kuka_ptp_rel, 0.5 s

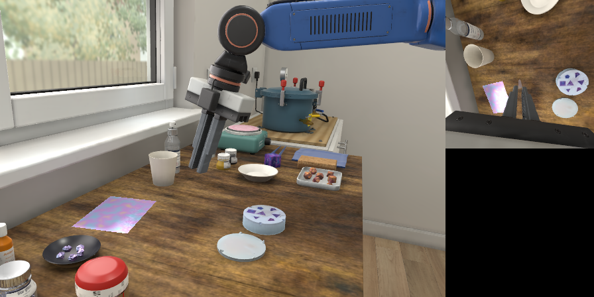R joints -67 19 77 -2 69 -54, 586 659 100, 13 22 -97, -83 -50 -23, 11. Camera -45 887 314, 88 -39 -26, -40 -92 4

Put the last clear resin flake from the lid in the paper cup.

PTP_REL {A1 6.82, A2 2.30, A3 -2.79, A4 1.30, A5 -10.64, A6 -7.24}
GRIP(10.3)
